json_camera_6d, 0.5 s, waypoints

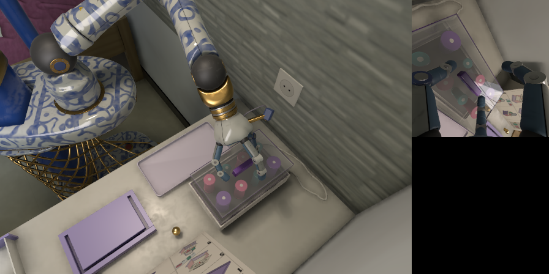R 103 76 657, 39 85 36, -50 52 -70, 95, tips 0 -56 146, 45 26 147, -49 31 147. Base. Camera 749, 0 -52 -85
{"arm": {"position": [0.103, 0.076, 0.657], "rotation": [0.778, -0.093, -0.622, -0.495, 0.518, -0.698], "gripper": 0.095, "thumb": [0.000, -0.056, 0.146], "index": [0.045, 0.026, 0.147], "middle": [-0.049, 0.031, 0.147]}, "base": [0.000, 0.000, 0.000]}

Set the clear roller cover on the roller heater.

{"arm": {"position": [0.106, 0.076, 0.652], "rotation": [0.780, -0.094, -0.619, -0.494, 0.516, -0.700], "gripper": 0.102, "thumb": [0.000, -0.062, 0.146], "index": [0.049, 0.029, 0.147], "middle": [-0.051, 0.029, 0.147]}, "base": [0.000, 0.000, 0.001]}
